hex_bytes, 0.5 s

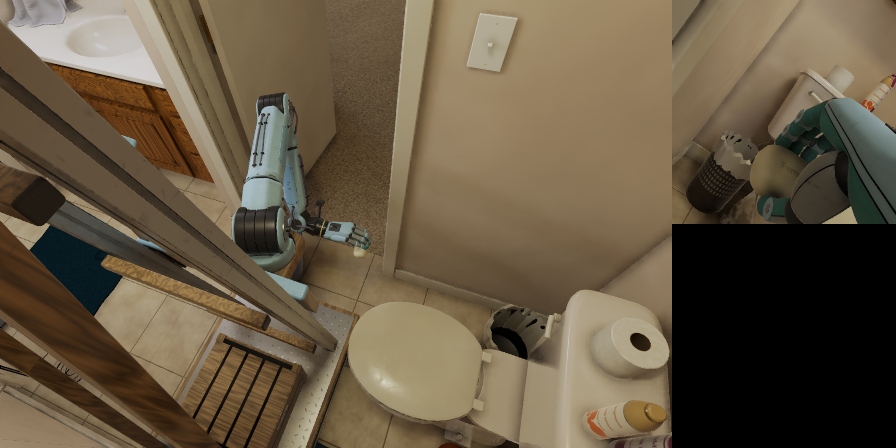R 19 1177 692, 65 73 -21, 70 -69 -19, 47, tips 14 14 124, 21 76 125, 4 77 126, -13 77 121, -28 88 110. Camera 1705, -5 84 55, 100 6 0

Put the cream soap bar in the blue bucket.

8F424E5388D294D66CA94800800800800800800800800800800800800800800800
